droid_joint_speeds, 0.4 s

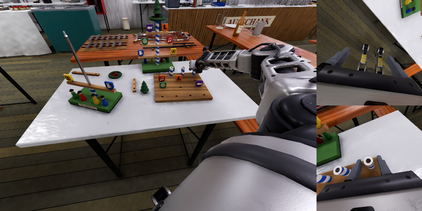R joints 78 70 -102 55 -121 26 53, 539 -696 62, 59 -49 -64, -64 -77 1, 45. L joints 135 32 -104 96 -51 98 -118, 386 120 354, 0 0 -100, 0 -100 0, 110. Torso joints 315. Base. Head -38 45. Camera 104 -50 451, 56 -43 -71, -61 -79 0

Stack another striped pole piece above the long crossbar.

[0.00, 0.00, 0.00, 0.00, 0.00, 0.00, 0.00, 1.00, 0.00, 0.00, 0.00, 0.00, 0.00, 0.00, 0.00, 0.00, 0.000, 0.000, 0.000, 0.000, 0.00, 0.00]
